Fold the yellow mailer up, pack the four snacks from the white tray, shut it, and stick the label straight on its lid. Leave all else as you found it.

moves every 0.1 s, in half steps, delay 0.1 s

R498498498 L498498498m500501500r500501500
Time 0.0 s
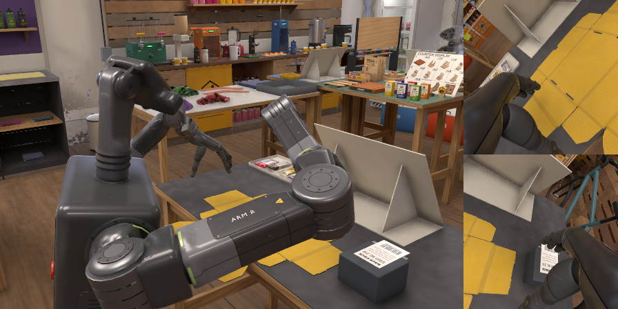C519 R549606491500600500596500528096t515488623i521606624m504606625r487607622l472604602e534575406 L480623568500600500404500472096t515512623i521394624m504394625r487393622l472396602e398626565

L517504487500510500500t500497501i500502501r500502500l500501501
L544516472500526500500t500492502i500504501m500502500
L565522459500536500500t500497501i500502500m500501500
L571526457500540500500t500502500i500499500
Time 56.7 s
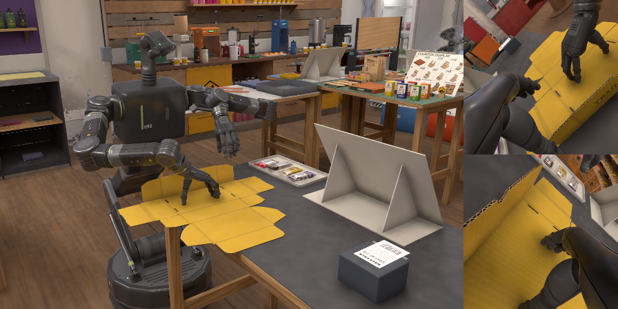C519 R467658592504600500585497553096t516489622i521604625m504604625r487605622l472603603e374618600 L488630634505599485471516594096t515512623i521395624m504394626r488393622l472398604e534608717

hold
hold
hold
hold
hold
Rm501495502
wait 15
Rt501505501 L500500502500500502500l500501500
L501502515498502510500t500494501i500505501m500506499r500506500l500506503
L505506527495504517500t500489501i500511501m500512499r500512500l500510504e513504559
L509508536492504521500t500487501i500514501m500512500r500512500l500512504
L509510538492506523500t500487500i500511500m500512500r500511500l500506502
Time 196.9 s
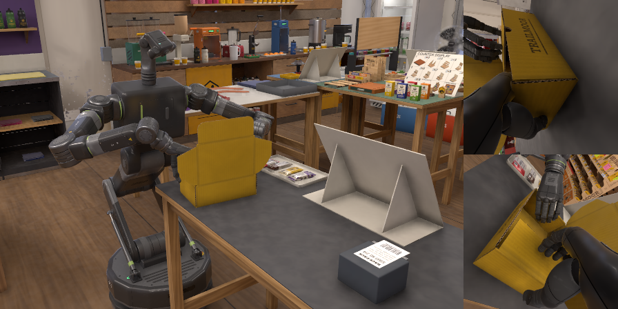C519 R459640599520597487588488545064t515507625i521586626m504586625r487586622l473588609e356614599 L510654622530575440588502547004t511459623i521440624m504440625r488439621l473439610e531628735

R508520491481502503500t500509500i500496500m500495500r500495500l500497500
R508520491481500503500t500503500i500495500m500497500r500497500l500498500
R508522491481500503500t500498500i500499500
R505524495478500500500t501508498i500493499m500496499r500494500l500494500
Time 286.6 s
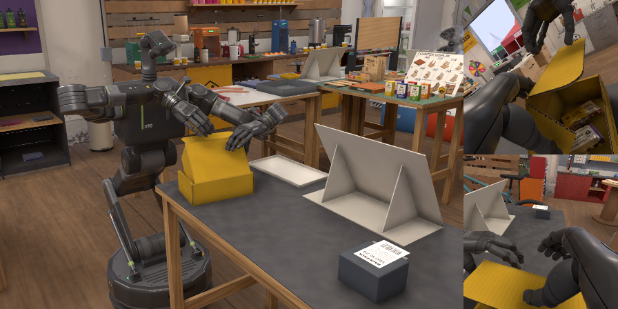C519 R474603617561579502538473412065t515507625i521587626m504587625r488587622l472590609e365570601 L500624621455585472555551566096t515510624i520403626m504396625r487395622l472400605e528629717

R494516509474500489500e511512496 L523510478507498493500t500493501i501498500m500505500r500504500e500498492
R494514509476500489500e513514496 L541522455514498488500i500496499r500504500e496468448
R497510506483500493500e507512495 L550528442517498485500t500499500i500496499m501500500r500505500
Rt499500499e504504499 L539528442517498485500t500492501i499503500m500501500
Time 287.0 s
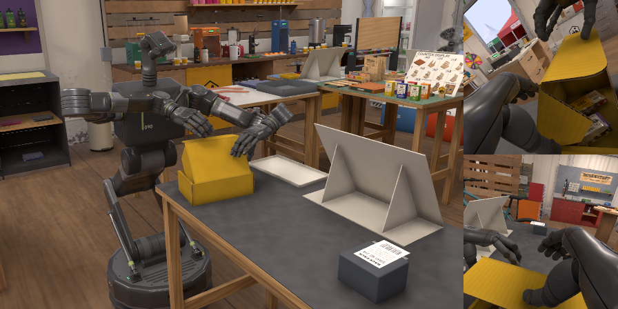C519 R474605618567573488536454419065t515507625i521587626m504587625r488587622l472590609e367573600 L507627615459588478557544570088t515504625i521400626m504401625r487399622l473403606e528626712

R498502502 L522540447519498483500t500499500i500499500m500502500r500501500
L505544454519498483500i500502499m500503500r500501500
L490556468517498483500t500493500i500503500m500503500
L483558484513500486500t500502499i500500499m500501500
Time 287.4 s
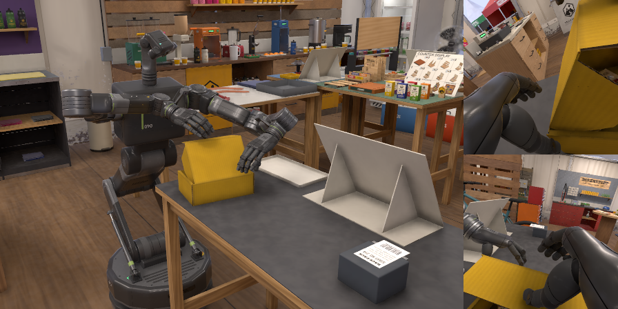C519 R474606618568573487535453419064t516508624i521587626m504587625r488587622l472590609e368573600 L511637605469595490560528575084t515502625i521402626m504403625r487402622l473404606e523619698

L482548501508500491500i500500499
L486534512
Rt498498500 L491516513i500501500
hold
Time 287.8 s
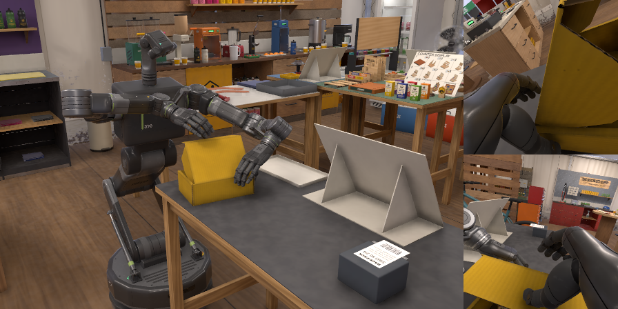C519 R474606618568573487535453419064t516508624i521587626m504587625r488587622l472590609e368573600 L508646605474596495561520577085t515503624i521403625m504403625r487402622l473404606e522622697

hold
Rt499498501
hold
hold
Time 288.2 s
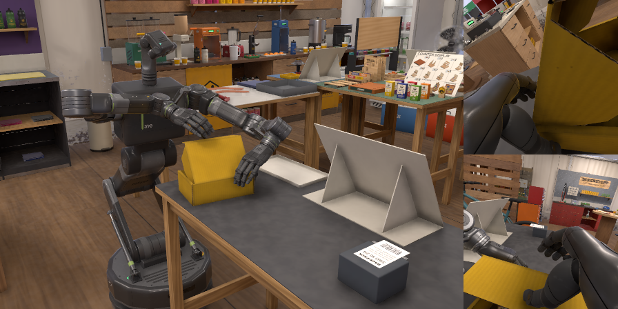C519 R474606618568573487535453419065t515507625i521587626m504587625r488587622l472590609e368573600 L508646605474596495561521577085t515503624i521403625m504403625r487402622l473404606e522622698

R498498502
R497498504496500497500 L497498504
R497500507483498491500 L498498510500498500500
R496504511472498487500t499499499 L499498514500496500500
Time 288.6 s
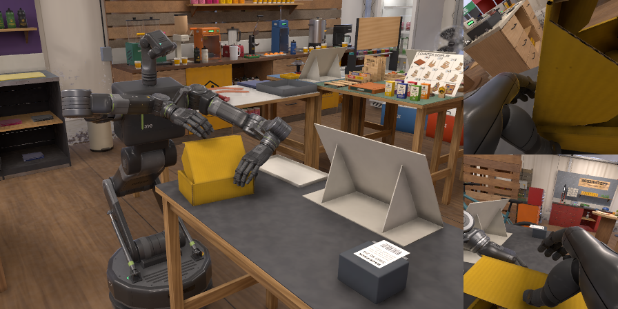C519 R474606618569571486535451420065t515506625i521587626m504587625r488587622l472590609e368574600 L508647606474596495561521577085t515503624i521403625m504403625r487402622l473404606e522622698

R493506515466498485500e521518498
R495504515466498485500e521512498 L499496504
R496504511474498489500
R497506507481500490500
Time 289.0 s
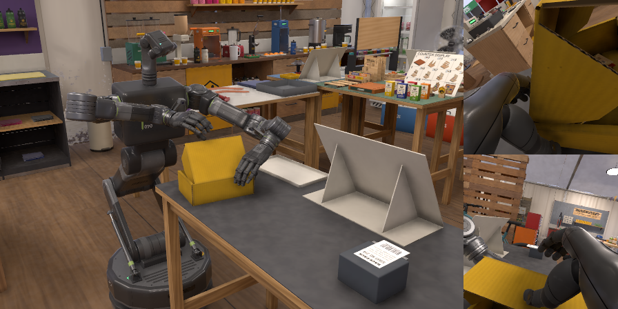C519 R473606620575560472530431434064t515507624i521587626m504587625r488587622l472590609e371577600 L508647607474596494560521578085t515503624i521403625m504403625r487402622l473404606e523623700

R497504504489500494500
R500506502498500500500
R500508498509500504500
R503510494519500508500t499497500
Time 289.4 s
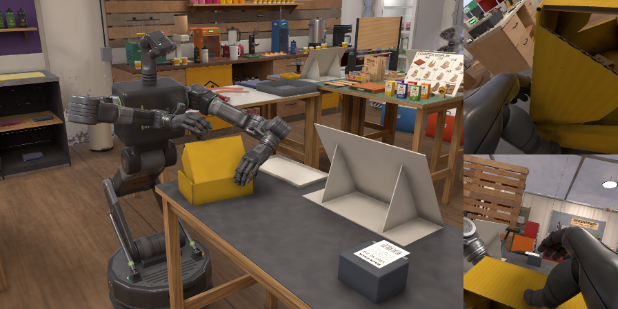C519 R473607620577556469528427437064t515508624i521587626m504587625r488587622l472590609e373579599 L508646607474596494560521578085t515503624i521403625m504403625r487402622l473404606e523623700

R504514489528500513500e482492499
R505516487532500516500e480492498
R505516485534500515500e482492501
R505516487534500515500
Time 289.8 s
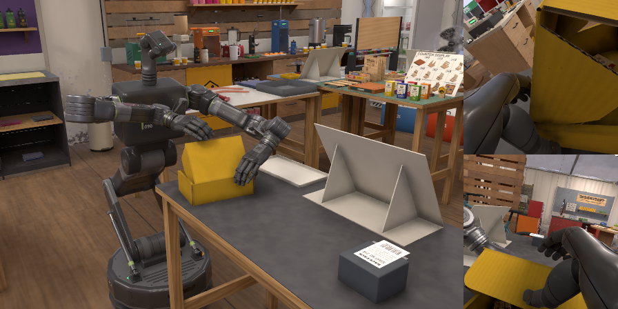C519 R474611618571568482534444424065t515507624i521587626m504587625r488587622l472590609e370578599 L508646607474596494560521578085t515503624i521403625m504403625r487402622l473404606e523623700

R505516485534500515500t499498500
R505520485534500517500
R505526485534500517500
R505532483532500514500t498500500e494504499
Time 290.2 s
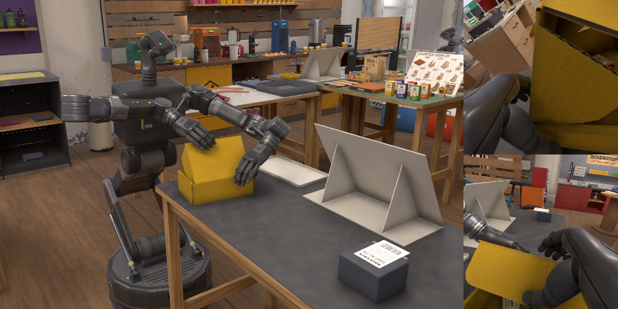C519 R475616616562578500539469413067t515505624i521587626m504587625r488587622l472590609e367577599 L508646607474596494560521578085t515503624i521403625m504403625r487402622l473404606e523623700

R507538483532500514500t498501500e496506497
R505536487524500511500t498502500e500508498
R498532500502500502500
R491528513481500492500t499504500i500499500l500497500
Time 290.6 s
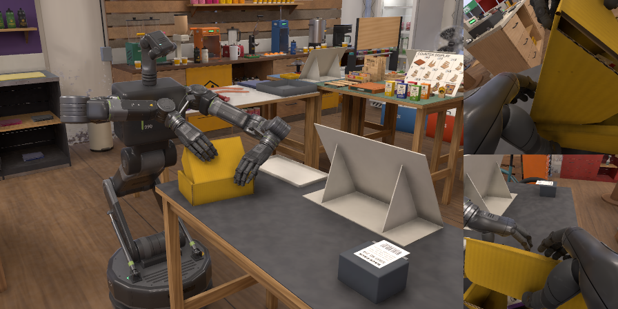C519 R476623614556582516541490409069t515503624i521587626m504587625r488588622l472590609e366578599 L508646607474596494560521578085t515503624i521403625m504403625r487402622l473404606e523624700

R490528519472500487500t499509500i500497500m500498500l500494500
R490530519470500484500t499510500
R491532517470500484500i500497500m500498500l500499500
R491532517470500484500t499509500i500497500m500497500l500498501e521540498
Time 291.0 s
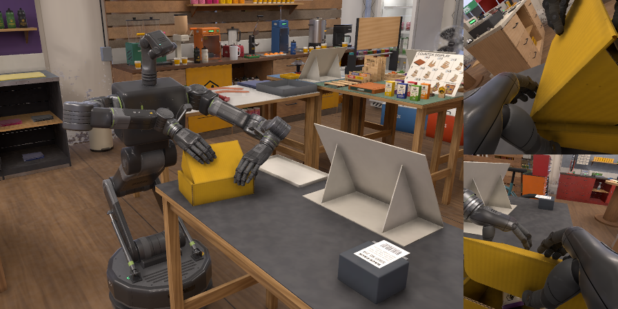C519 R475628616562579501540469413064t516505624i521584626m504586625r488588622l472586609e368584598 L508646607474596494560521578085t515503624i521403625m504403625r487402622l473404606e523623700

R493530517472500485500t499506500i500499500m500498500
R492524519480500488500t500504500r499499500l500498500
R493512517502500498500i500502500m500499500l500499500
R495500515523500508500t500503500r499500500
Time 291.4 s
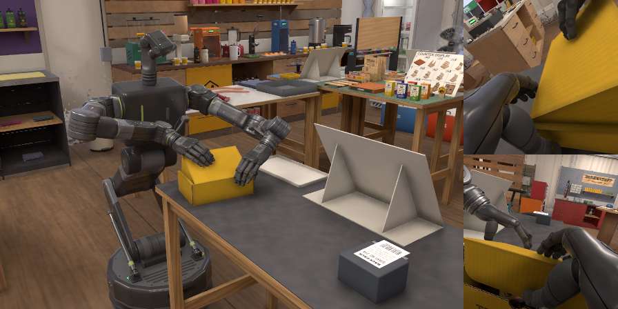C519 R474634619567573488537453420063t516506624i521583626m504586625r488590621l473588609e372591597 L508647607474596494560521578085t515503624i521403625m504403625r487402622l473404606e523623700

R495492515530500512500t500503500r500499500l500497501e490478500
R495494515530500512500r500499500e490478500
R495496513528500511500t500503501i500501500r500499500l499497501e490482500
R496502511528500511500t500502500l499499500e492488500
